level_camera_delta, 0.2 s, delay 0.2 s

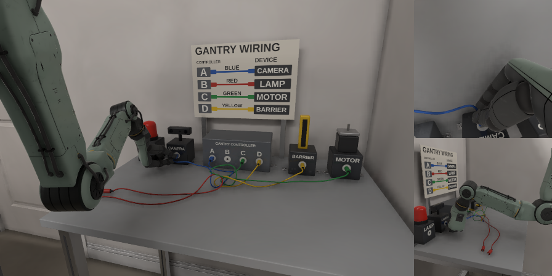R -154 353 904, 75 40 53, -48 88 1, 0, tips 19 42 150, 22 64 151, 8 52 89, -13 48 80. Base. Camera 398, -1 29 96, 100 3 0

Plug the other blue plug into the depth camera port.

R500500501t501516496i502488496m500500496r500500496
